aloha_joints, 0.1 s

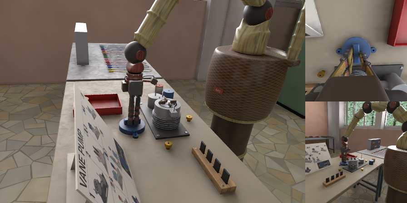R joints 4 44 34 69 0 32 14, 679 -42 50, 1 0 -100, -29 -96 0, 21. Torso joints 357. Base. Camera 1084 655 515, -53 -73 -43, -83 56 7
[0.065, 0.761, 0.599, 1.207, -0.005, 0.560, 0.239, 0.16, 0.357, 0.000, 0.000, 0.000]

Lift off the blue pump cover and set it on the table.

[0.065, 0.763, 0.599, 1.206, -0.004, 0.562, 0.239, 0.00, 0.357, 0.000, 0.000, 0.000]
